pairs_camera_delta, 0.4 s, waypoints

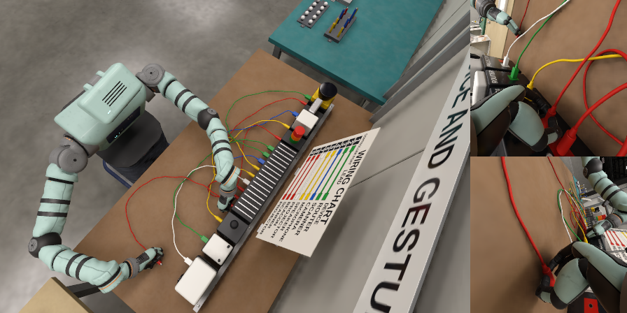R -291 395 931, 28 57 77, 61 -73 32, 2, tips 15 28 89, 15 49 90, 5 37 61. L -16 194 984, 42 34 84, 56 -83 5, 0, tips 17 -30 89, 16 -48 92, 5 -38 53. Base. Camera 1025, 6 -37 -93

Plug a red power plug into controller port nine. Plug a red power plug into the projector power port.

R: position x=+1 y=+1 z=+0 rotation rx=+0.2 ry=+0.3 rz=+0.8 grip=-2 thumb thumb_x=+1 thumb_y=+6 thumb_z=-2 index index_x=+1 index_y=-6 index_z=-2 middle middle_x=+0 middle_y=+0 middle_z=-4 | L: position x=+5 y=+2 z=+1 rotation rx=+0.5 ry=-0.1 rz=+0.2 grip=-1 thumb thumb_x=+1 thumb_y=-21 thumb_z=-14 index index_x=+5 index_y=+22 index_z=-19 middle middle_x=+0 middle_y=+0 middle_z=+0 | base forward=+0 left=+0 turn_left=+0.0
